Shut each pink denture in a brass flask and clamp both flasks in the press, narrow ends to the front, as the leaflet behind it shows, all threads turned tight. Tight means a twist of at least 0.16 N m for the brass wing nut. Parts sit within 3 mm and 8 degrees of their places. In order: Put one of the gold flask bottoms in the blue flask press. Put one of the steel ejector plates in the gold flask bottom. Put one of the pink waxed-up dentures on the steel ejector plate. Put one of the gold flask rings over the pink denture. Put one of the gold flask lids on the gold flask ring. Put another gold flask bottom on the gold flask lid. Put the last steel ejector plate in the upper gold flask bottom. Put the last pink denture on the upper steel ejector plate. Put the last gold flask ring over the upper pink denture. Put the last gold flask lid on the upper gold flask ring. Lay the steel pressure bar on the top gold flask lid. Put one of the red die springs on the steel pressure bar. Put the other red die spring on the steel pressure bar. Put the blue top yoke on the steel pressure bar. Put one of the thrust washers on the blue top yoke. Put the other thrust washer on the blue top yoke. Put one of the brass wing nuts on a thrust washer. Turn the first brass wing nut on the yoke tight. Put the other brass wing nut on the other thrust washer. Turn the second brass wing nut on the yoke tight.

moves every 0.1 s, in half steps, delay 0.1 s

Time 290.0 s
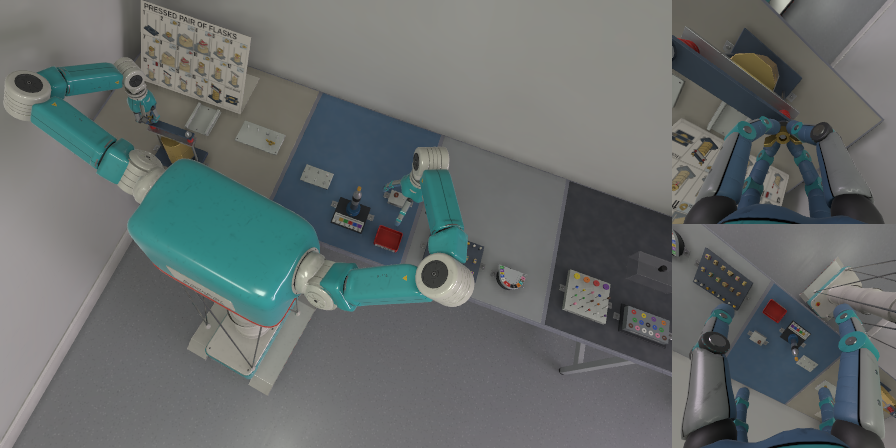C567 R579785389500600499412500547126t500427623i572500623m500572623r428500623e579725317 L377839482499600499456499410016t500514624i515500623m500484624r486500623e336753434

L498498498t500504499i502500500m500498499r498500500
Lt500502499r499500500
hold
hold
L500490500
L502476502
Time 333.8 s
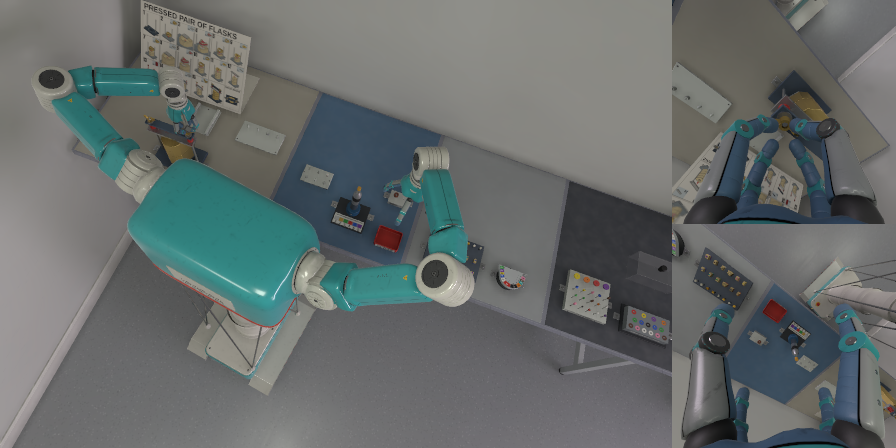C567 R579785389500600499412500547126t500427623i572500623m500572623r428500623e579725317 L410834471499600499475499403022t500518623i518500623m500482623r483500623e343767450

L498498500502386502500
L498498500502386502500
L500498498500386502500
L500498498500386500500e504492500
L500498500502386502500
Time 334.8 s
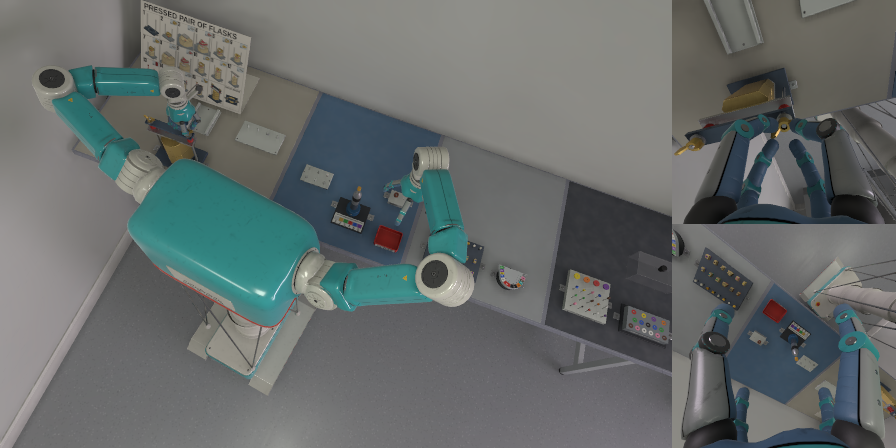C567 R579785389500600499412500547126t500427623i572500623m500572623r428500623e579725317 L410834471498600499596502528022t500518623i518500624m500482623r483500623e343766450

L500496500502386502500
L500498500500386500500
L500498500500386500500
L500498498500386502500
L500498498500386502500
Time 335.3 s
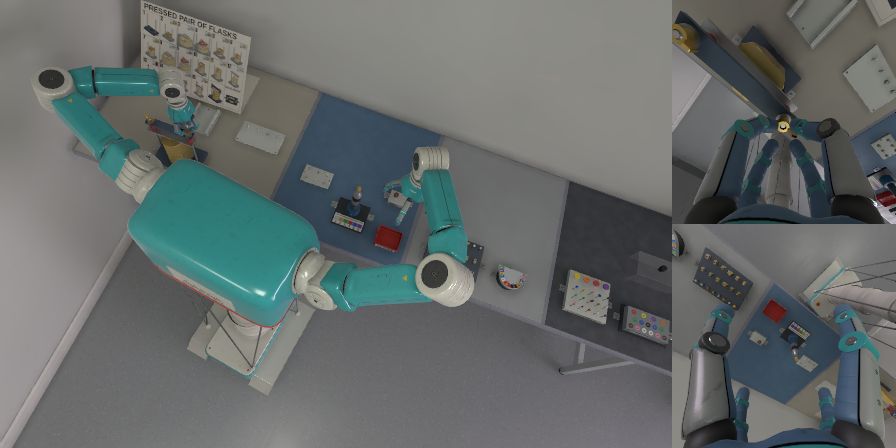C567 R579785389500600499412500547126t500427623i572500623m500572623r428500623e579725317 L410834471499600499523501597022t500518623i518500624m500482623r483500623e343766449

L498498498500386502500
L498504500500416502500
L500516498500462502500
L500520498500504500500e502504504
L500518500500530500500
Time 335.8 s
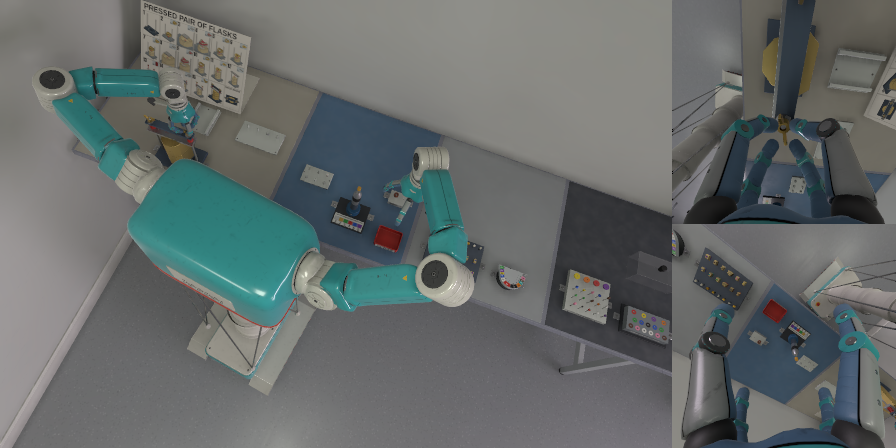C567 R579785389500600499412500547126t500427623i572500623m500572623r428500623e579725317 L410836471499600499446500584022t500518623i518500624m500482623r483500623e343768450

L500510500500558498500
L498504498500588498500
L498500500500606498500
L498500500500612498500i499500499r500500501
L500500500500614498500
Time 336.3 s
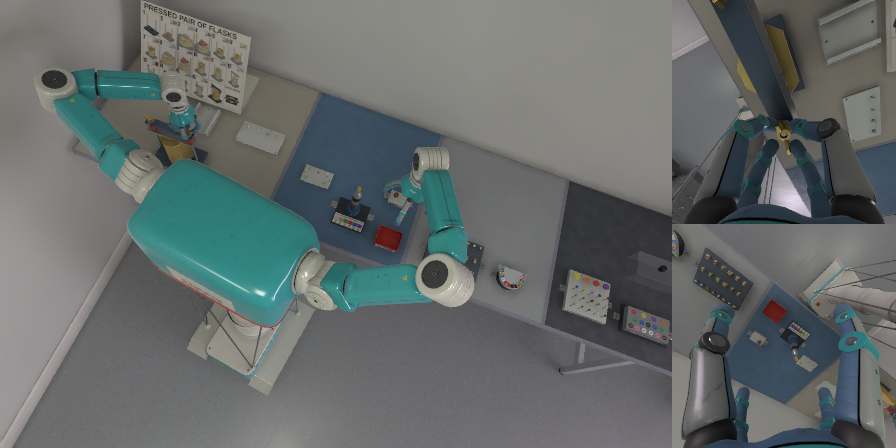C567 R579785389500600499412500547126t500427623i572500623m500572623r428500623e579725317 L410838471499600499504501600022t500518623i518500624m500482623r482500623e344768450

L500498500500612498500
L500498500500610498500r501500500
L500498500500612498500e500494500
L500498500500614498500
L500498500500612498500i501500500
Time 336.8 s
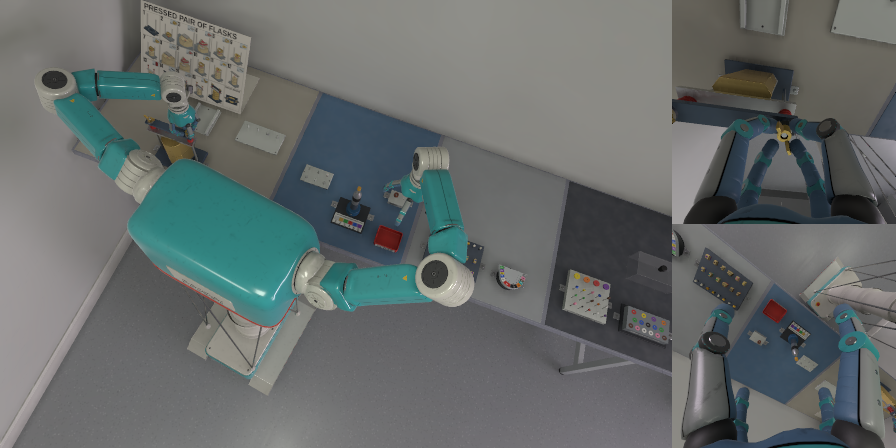C567 R579785389500600499412500547126t500427623i572500623m500572623r428500623e579725317 L409839471499600499589502546022t500518623i517500623m500482623r482500624e344768450

L500498500500612498500r502500499
L500498500500612498500i501500501
L500498500500610498500
L500498500500612498500
L500498500500610498500
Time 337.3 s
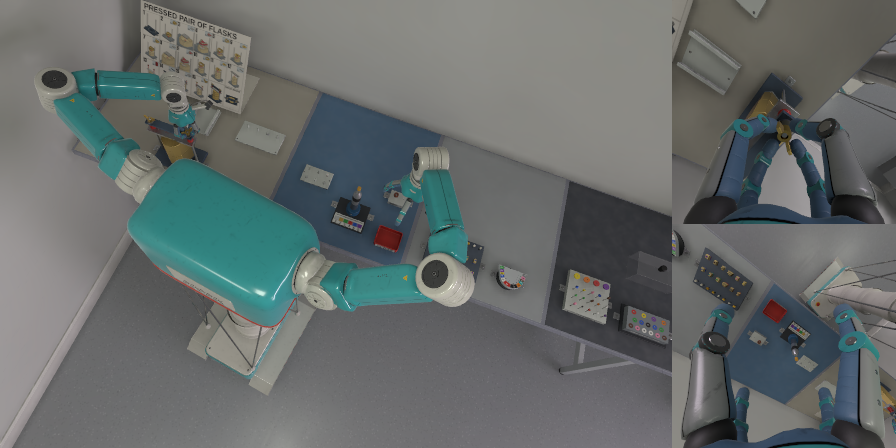C567 R579785389500600499412500547126t500427623i572500623m500572623r428500623e579725317 L410839471499600499585501447022t500518623i518500623m500482623r482500624e344768450

L498498500500612500500r503500499
L498498500500612500500e504496502
L500498500498612498500
L500498500498614498500r502500499
L500498500500612498500
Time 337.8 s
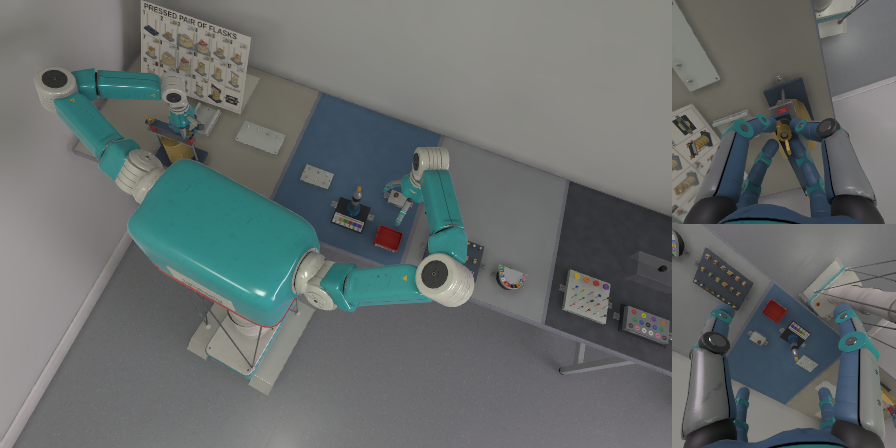C567 R579785389500600499412500547126t500427623i572500623m500572623r428500623e579725317 L409839471499600499498499400022t500518623i518500624m500482623r483500623e344768450

L500498500500612498500
L500498500500610498500i499500499
L500498500500582498500
L500498500500540500500
hold
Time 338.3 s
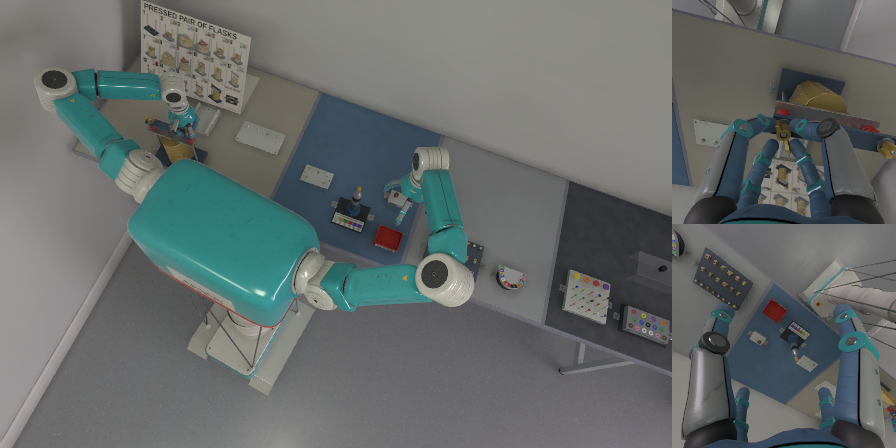C567 R579785389500600499412500547126t500427623i572500623m500572623r428500623e579725317 L409839471499600499417499444022t500518623i518500623m500482623r483500623e343768450

Li498500499
hold
L500492498500486500500r500500499
L500482500500464500500
L500476500500442500500
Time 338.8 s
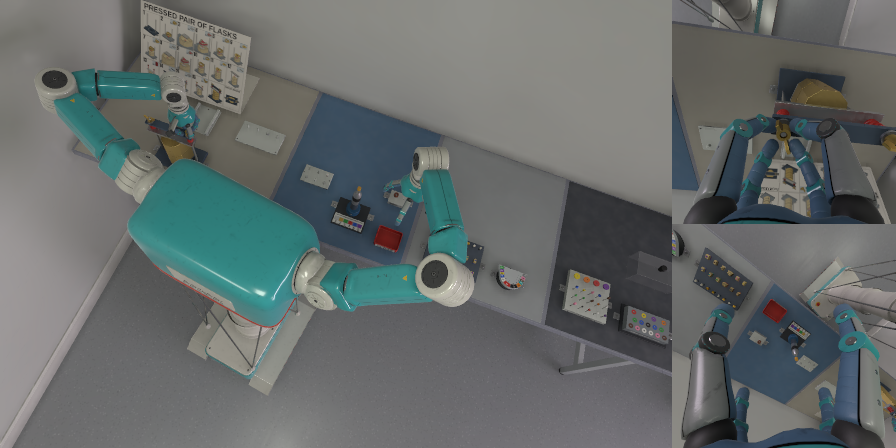C567 R579785389500600499412500547126t500427623i572500623m500572623r428500623e579725317 L409839471499600499417498444022t500518623i518500623m500482623r483500623e344768450

L500474498500426502500i500500501r499500501
L500480498500412502500
L500490500500398502500e500492500
L500498500500392502500e500492500
L500498498502390502500
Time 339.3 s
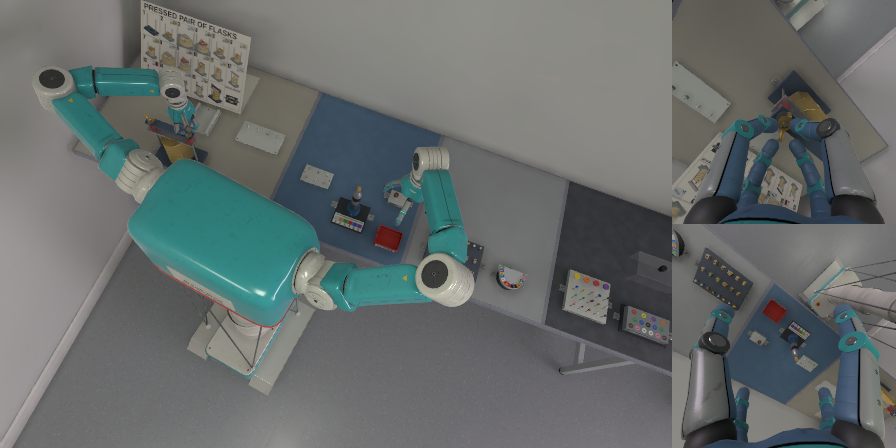C567 R579785389500600499412500547126t500427623i572500623m500572623r428500623e579725317 L410834471498600499475499403022t500518623i517500623m500482623r482500623e344766450

L500498498502390502500
L498498498500388500500
L498498500500390500500
L500498500500388502500
L500498498500388502500
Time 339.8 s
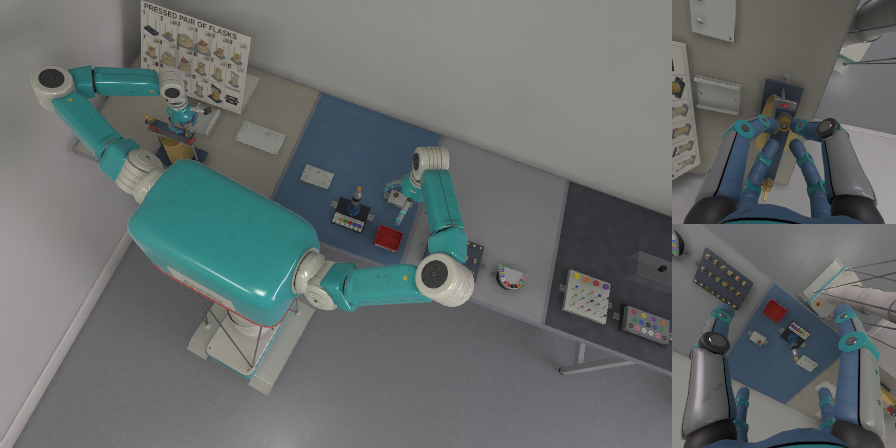C567 R579785389500600499412500547126t500427623i572500623m500572623r428500623e579726317 L409834471499600499570500428022t500518623i517500624m500482623r482500623e343766449

L500498498502388502500
L500496498502388502500
L500498500500390502500
L498498500500390502500
L498498498500390502500
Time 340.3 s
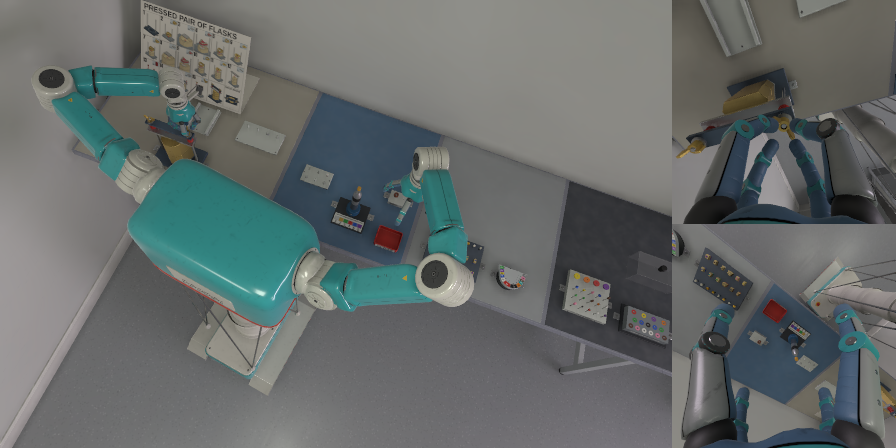C567 R579785389500600499412500547126t500427623i572500623m500572623r428500623e579726317 L410834471499600499597501524022t500518623i517500624m500482623r482500623e343766450

L500498498500390502500e500492500
L500498498502390502500
L500496500502388502500
L500498500500390500500
L500498500500388500500
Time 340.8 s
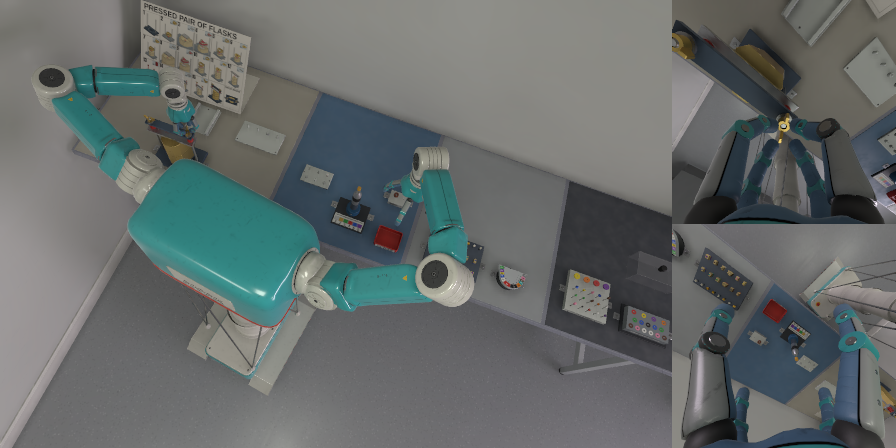C567 R579785389500600499412500547126t500427623i572500623m500572623r428500623e579726317 L410834471499600499520501598022t500518623i517500624m500482623r482500623e344765450

L498498498500390502500
L498498498500390502500
L500498498500390502500
L500504500500418502500
L500514500500462502500
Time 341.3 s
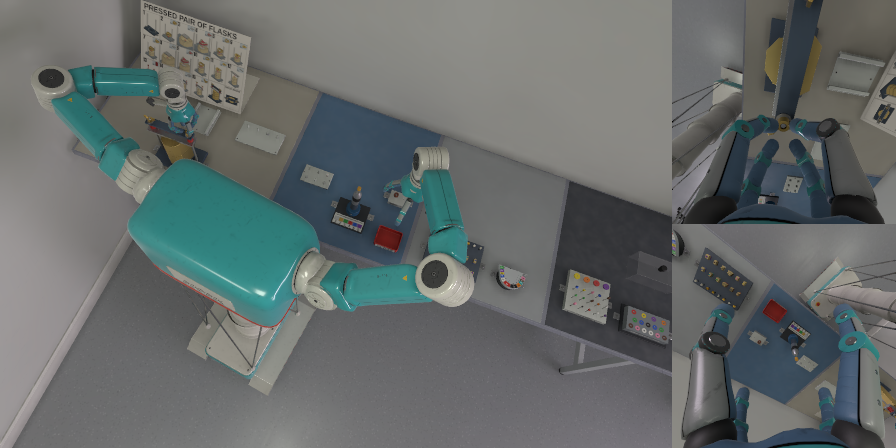C567 R579785389500600499412500547126t500427623i572500623m500572623r428500623e579726317 L409834471499600499434500575022t500518623i517500624m500482623r482500623e343766449

L500520500500502500500
L500520498500530498500
L498514498500562498500
L498504498500594498500
L500498500500612498500
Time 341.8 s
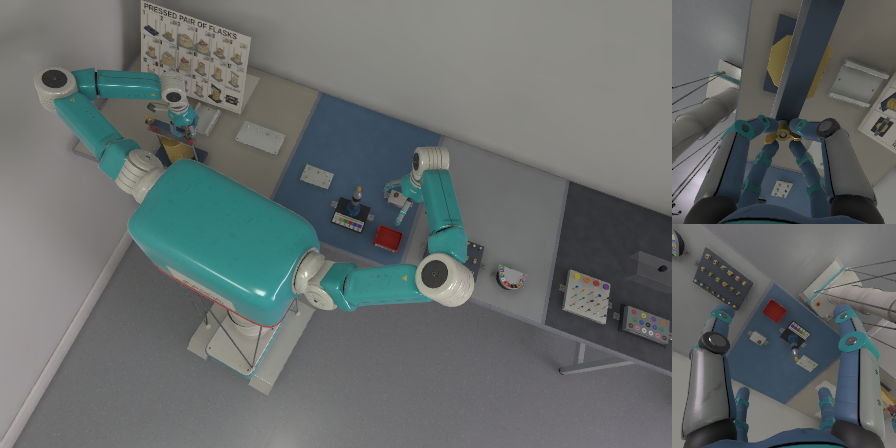C567 R579785389500600499412500547126t500427623i572500623m500572623r428500623e579726317 L409839471499600499440500580022t500518623i517500624m500482623r482500623e344768450

L500496498500616498500e500494500
L500498498500620498500
L500498500500620498500
L498498500500620498500t500499500
L498496500500620498500m500501500
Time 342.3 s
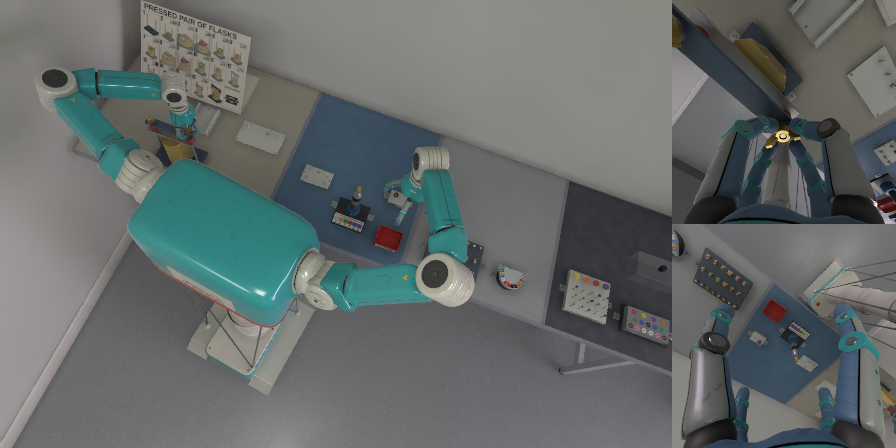C567 R579785389500600499412500547126t500427623i572500623m500572623r428500623e579725317 L410839471499600499541502591023t500518623i517500624m500482623r482500623e344768451

L498498500500620498500
L500498500500618498500
L500498500500620498500e504494502
L498498500500620498500m500501499
L500498500500618498500
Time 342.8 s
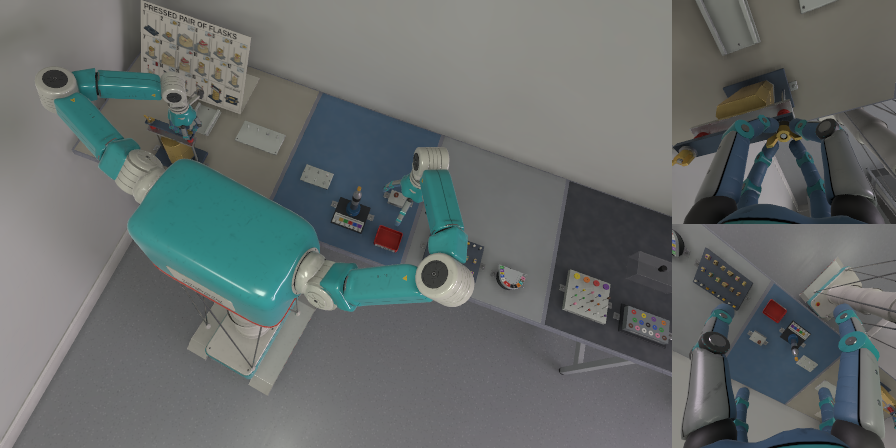C567 R579785389500600499412500547126t500427623i572500623m500572623r428500623e579725317 L410839471499600499600501503021t500517623i517500624m500483623r482500623e344768451

L500498500500620498500
L500498500500622498500
L500498500500620498500
L500498500500620498500
L500498500498620498500
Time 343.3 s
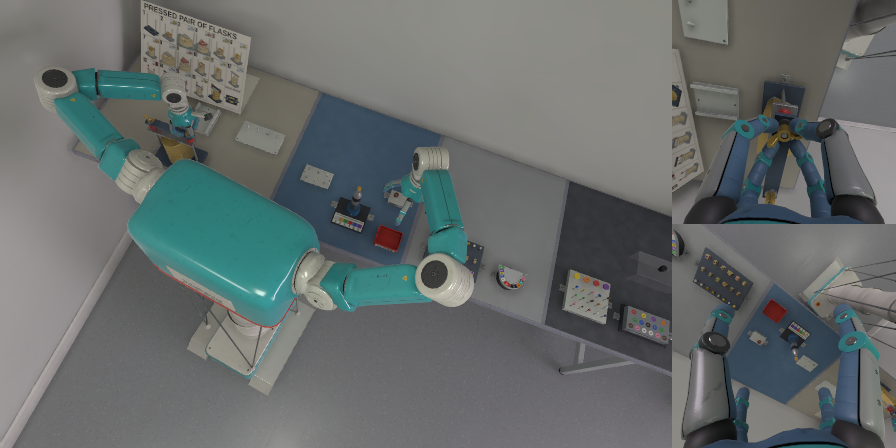C567 R579785389500600499412500547126t500427623i572500623m500572623r428500623e579726317 L409839471499600499548500412021t500517623i517500624m500483623r482500623e344768450

L500498500498620498500
L500498500500620498500m500499501
L500498500500620498500t500500499e504494502
L500496500500620498500
L498492500500576500500
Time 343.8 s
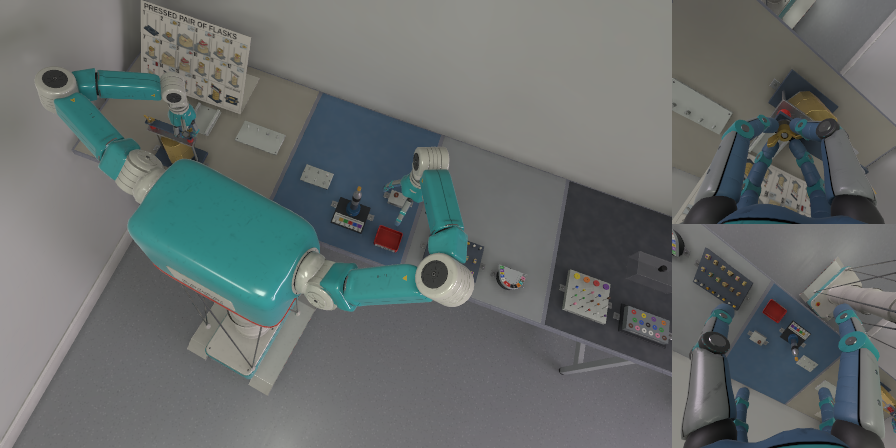C567 R579785389500600499412500547126t500427623i572500623m500572623r428500623e579726317 L410839471499600499443499418022t500518623i517500624m500483623r482500623e344768451

L498484500500506500500
L498476500500454500500t500498500
L500474500500428502500
L500480498500410502500
L500490498500398502500
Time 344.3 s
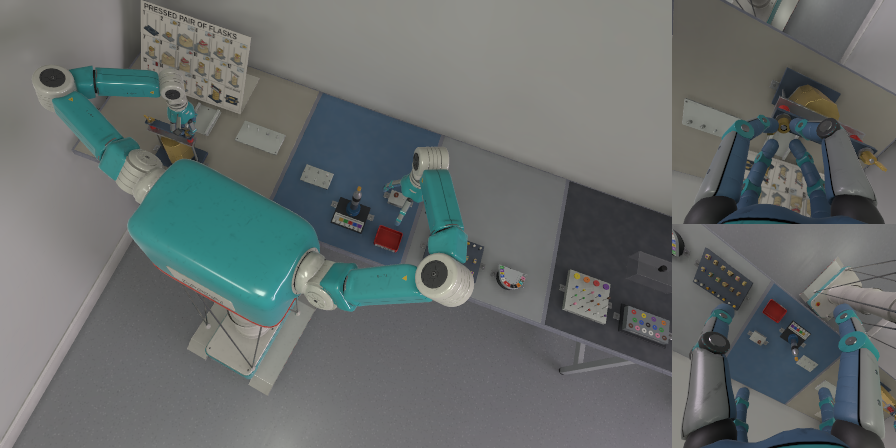C567 R579785389500600499412500547126t500427623i572500623m500572623r428500623e579726317 L409835471499600499442498419022t500517623i517500624m500482624r482500623e344766450

L500496498500392502500
L500498500502390502500t500501500
L500498500502390502500
L500498498500390500500
L500498498500390500500
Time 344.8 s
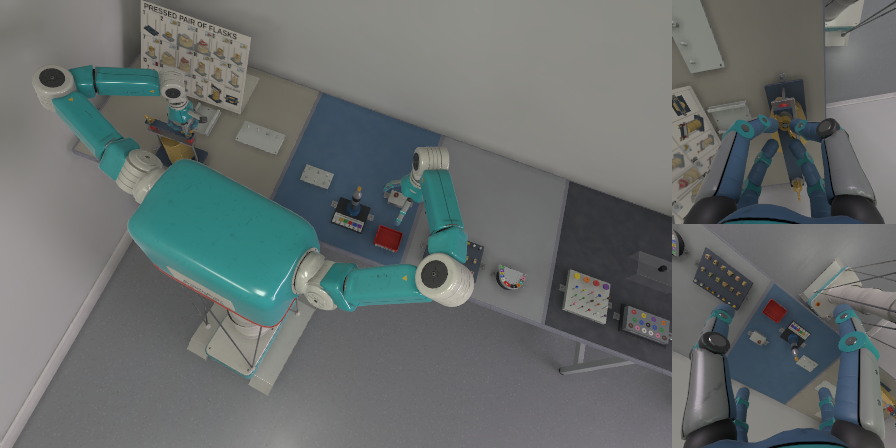C567 R579785389500600499412500547126t500427623i572500623m500572623r428500623e579726317 L410834471498600499536500407022t500518623i517500624m500482624r482500623e344766450

L498498498500388502500
L498498498500388502500e502492500
L500498500502388502500
L500498500502390502500
L500498498500390502500
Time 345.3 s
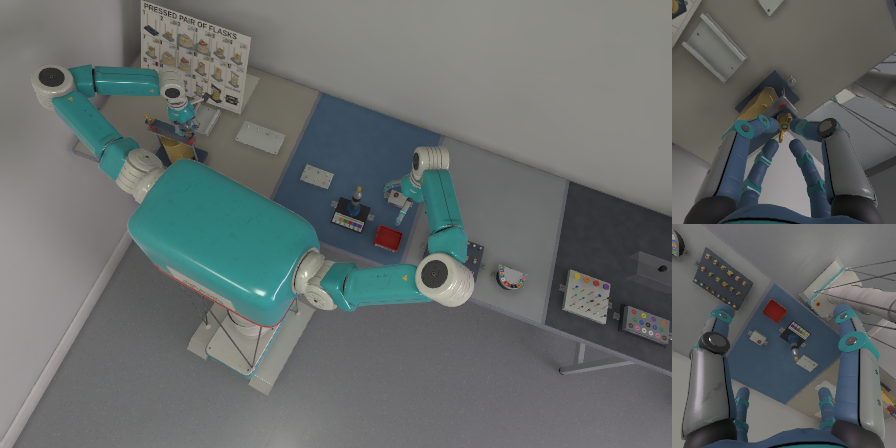C567 R579785389500600499412500547126t500427623i572500623m500572623r428500623e579725317 L410834471499600499598501483022t500518623i517500624m500482624r482500623e344765450

L498498498500390502500
L500498500500388502500
L500498500502388502500
L500496498502390502500
L500496498500388502500
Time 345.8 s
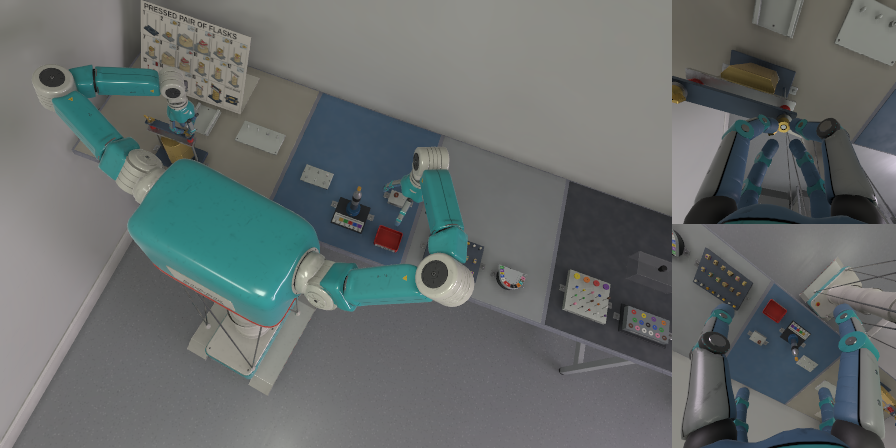C567 R579785389500600499412500547126t500427623i572500623m500572623r428500623e579725317 L410834471498600499566502575022t500518623i517500624m500482624r482500623e344765450

L500498500500390500500
L500498500502390502500
L498498498500390502500
L500498498500388502500e498496500
L500498500500390502500
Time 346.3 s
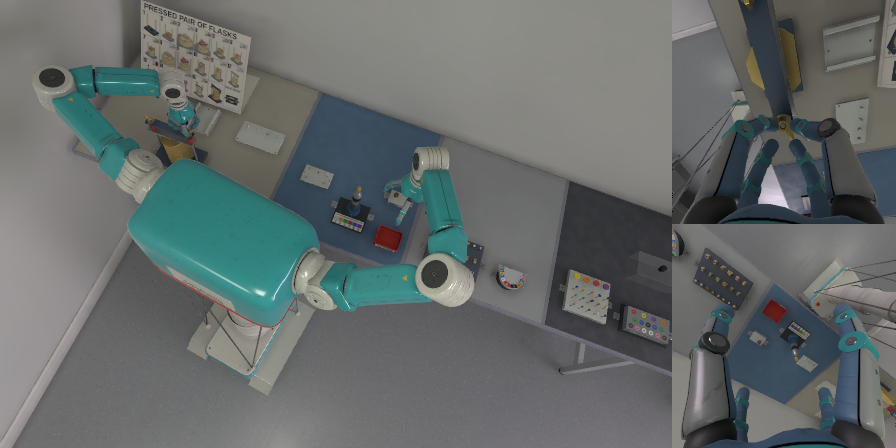C567 R579785389500600499412500547126t500427623i572500623m500572623r428500623e579725317 L410834471499600499469500595022t500518623i517500624m500482624r482500623e344766450

L500504500502418502500
L498516498500462500500
L498516498
L498508498500500500500
hold
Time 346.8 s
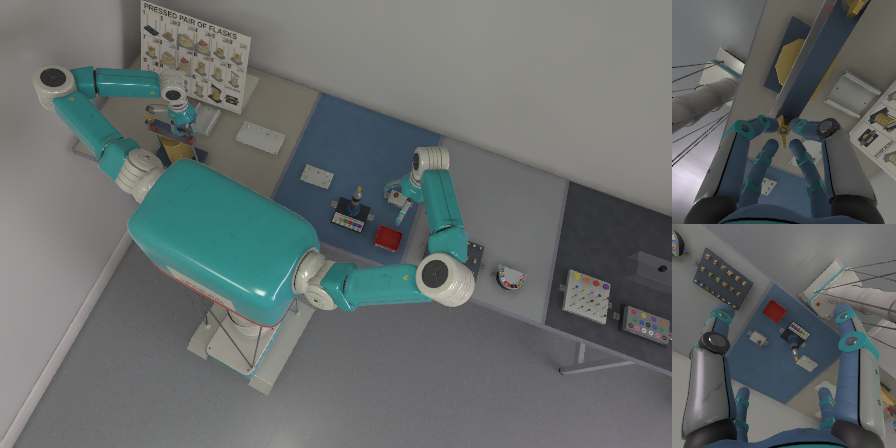C567 R579785389500600499412500547126t500427623i572500623m500572623r428500623e579725317 L409837471499600499422500562022t500518623i517500624m500482624r482500623e344766450

hold
L500498500500504500500
L500504500500520500500
L500510500500540500500
L500508498500574498500
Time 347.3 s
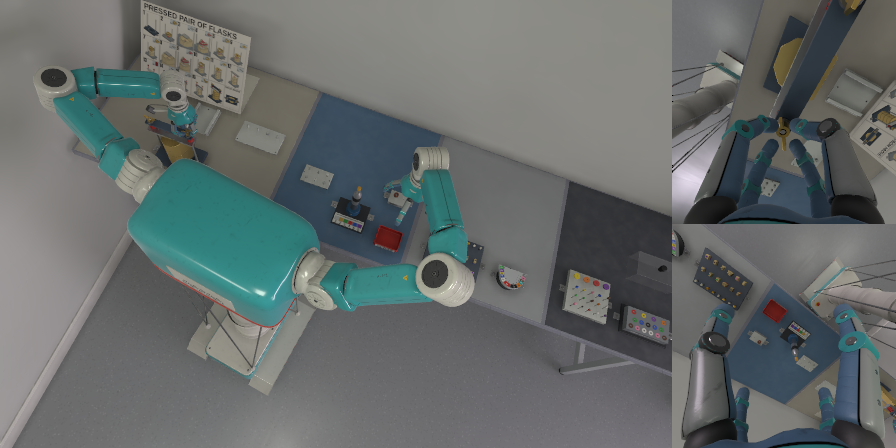C567 R579785389500600499412500547126t500427623i572500623m500572623r428500623e579725317 L409838471499600499426499567022t500518623i517500624m500482624r482500623e344767450

L500502498500602498500
L498498500500616498500
L498498500500620498500i500500499e502494500
L498498502500620498500
L500498500500620498500
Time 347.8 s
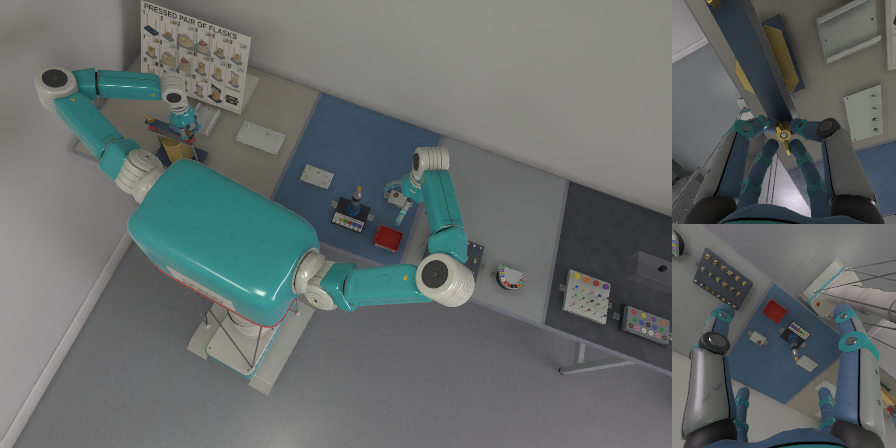C567 R579785389500600499412500547126t500427623i572500623m500572623r428500623e579725317 L409839471499600499507501600022t500518623i517500623m500482624r482500623e344767451

L500498500500620498500
L500498500500620498500
L500498500500620498500
L500498500500620498500
L500498500500618498500i501500501r501500500
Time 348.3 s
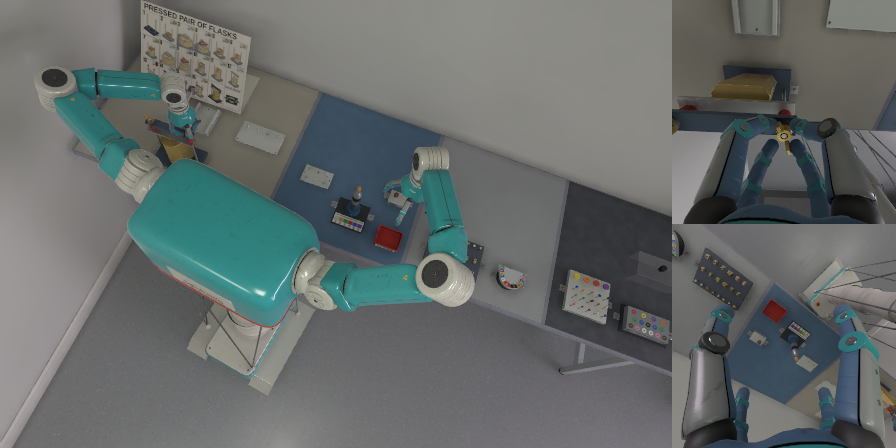C567 R579785389500600499412500547126t500427623i572500623m500572623r428500623e579725317 L409839471499600499593501538022t500518623i517500623m500482624r482500623e344767450

L500498500500620498500e500496500
L500498500500620500500
L500498500500618500500r502500499
L498500500498620498500
L498498500498620498500
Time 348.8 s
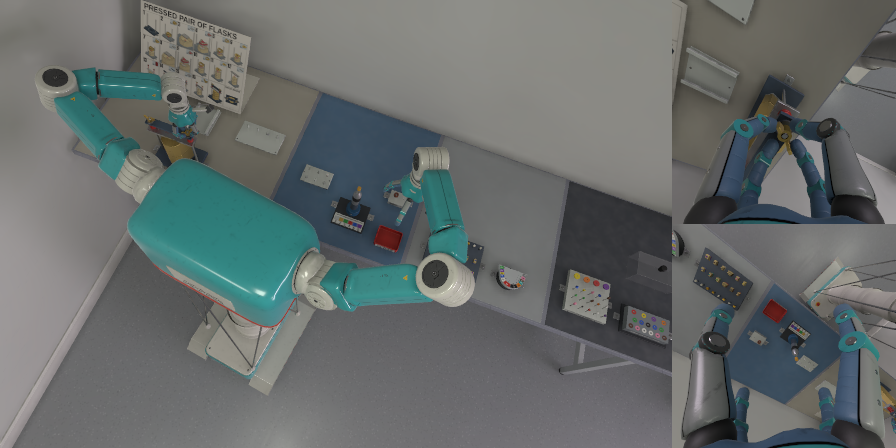C567 R579785389500600499412500547126t500427623i572500623m500572623r428500623e579725317 L410839471498600500575501434022t500518623i518500623m500482624r481500624e344767451

L498498500500620498500i499500500r502500499
L500498500500618498500e500494500
L500498500500620498500
L500498500500620498500
L500498500500620498500
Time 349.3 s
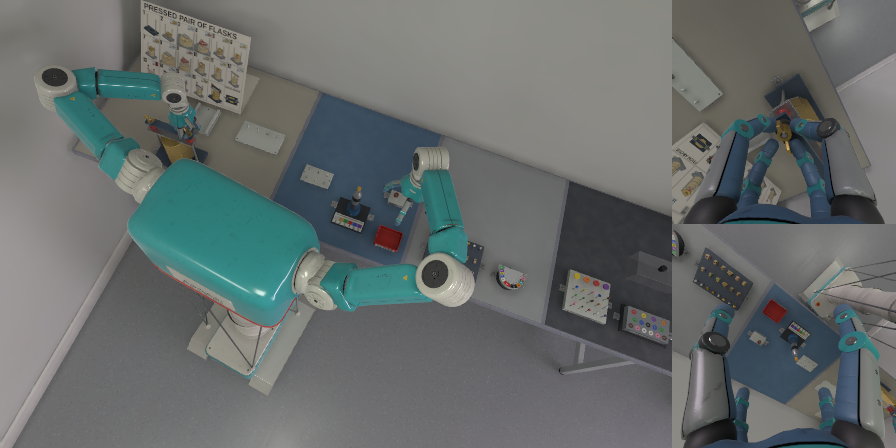C567 R579785389500600499412500547126t500427623i572500623m500572623r428500623e579725317 L409839471499600499464499407022t500518623i518500624m500482624r483500623e344767451

L500496500500608498500
L500490500500548500500i499500499
L500480500500482502500r501500500
L500474500500440502500
L500476498500420500500
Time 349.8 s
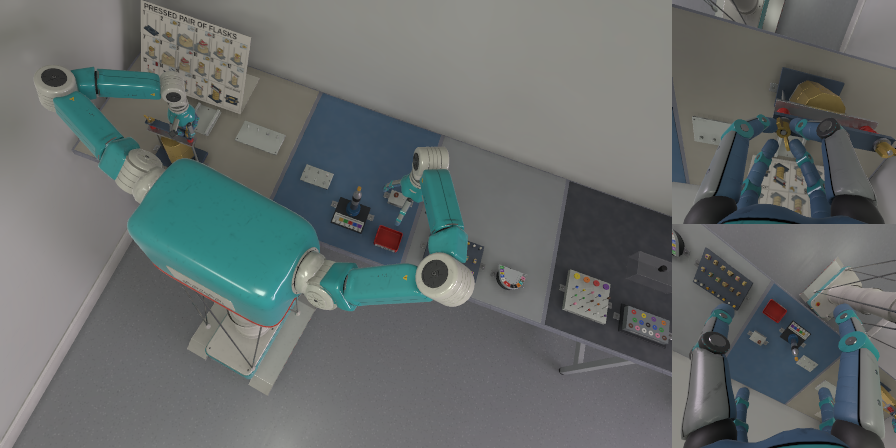C567 R579785389500600499412500547126t500427623i572500623m500572623r428500623e579725317 L409837471498600500425499434022t500518623i517500623m500482624r483500623e344766450

L500484498500404500500r499500500
L500494498500396502500
L500498500500392502500
L500498500500390502500e500494500
L500498498500390502500
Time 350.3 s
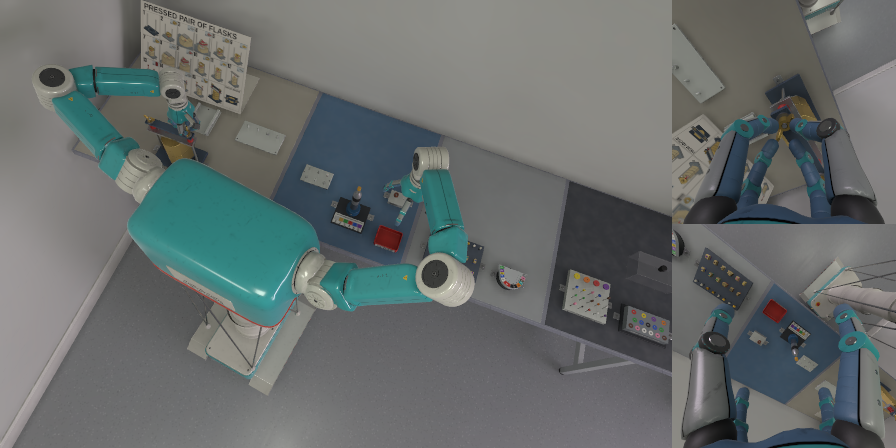C567 R579785389500600499412500547126t500427623i572500623m500572623r428500623e579725317 L410834471498600499504499400022t500518623i517500623m500482624r483500623e344765450

L500496498502390502500
L498498498502388502500
L498498500502388500500
L500498500500390500500
L500498498500390502500
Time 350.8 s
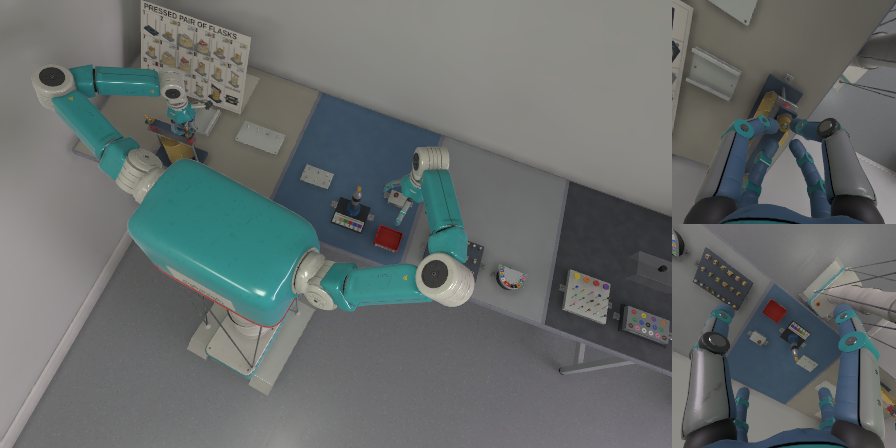C567 R579785389500600499412500547126t500427623i572500623m500572623r428500623e579725317 L410834471499600499588501452022t500518623i517500623m500482624r483500623e344765450

L500498498500390502500
L500498500500390502500
L498498500502388502500
L498498498502388502500e504490500
L500496498500388502500
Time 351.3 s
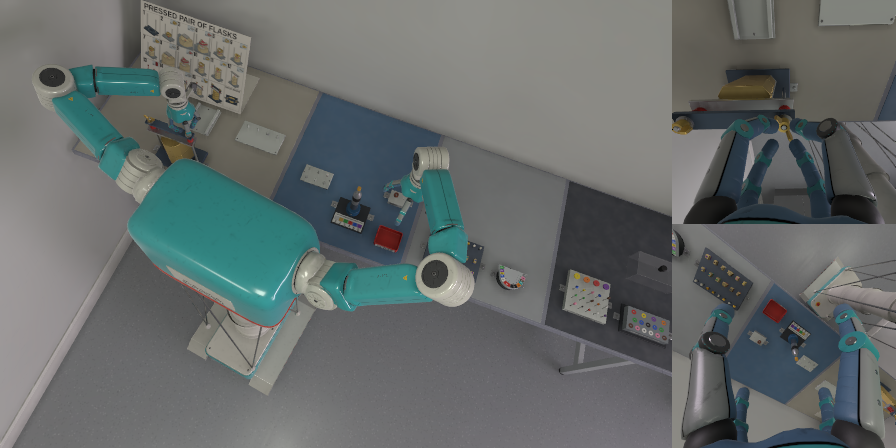C567 R579785389500600499412500547126t500427623i572500623m500572623r428500623e579725317 L410835471498600499587502550022t500518623i517500623m500482624r483500623e344765450

L500496500500388502500
L500498500502388502500
L500498498502390502500
L500498498500390500500
L498498498500388500500
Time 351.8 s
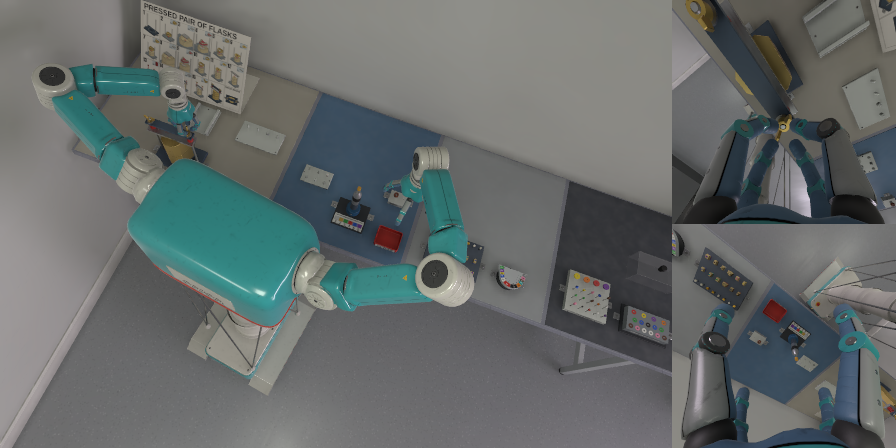C567 R579785389500600499412500547126t500427623i572500623m500572623r428500623e579725317 L410834471498600499502501600022t500518623i517500623m500482624r483500623e344764450

L498498500500388502500
L500500500500396502500
L500508500500436502500
L500518498500480500500
L500520498500514500500
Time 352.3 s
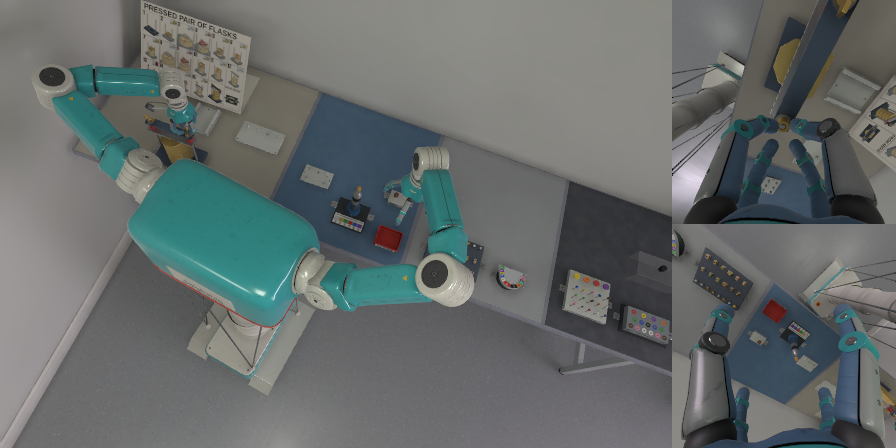C567 R579785389500600499412500547126t500427623i572500623m500572623r428500623e579725317 L410835471499600499423500564022t500518623i517500623m500482624r483500623e344765450

L500516498500540500500
L500508500500576498500
L498502500500604498500
L500498500500616498500
L500498498500618498500m500501499e500494500
